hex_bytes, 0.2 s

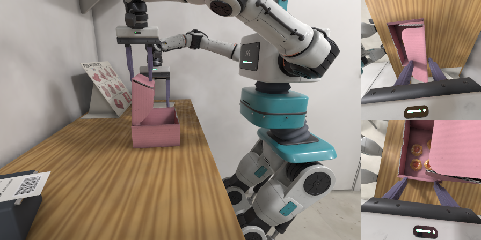R -108 204 864, 3 95 -30, -100 0 -10, 91. L -139 71 734, -4 97 25, -99 -1 -13, 52. Base. Camera 290, 0 30 95, 100 1 0

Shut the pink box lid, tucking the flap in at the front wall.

7FD80080780080080049D8396C589F71480183D986800800800
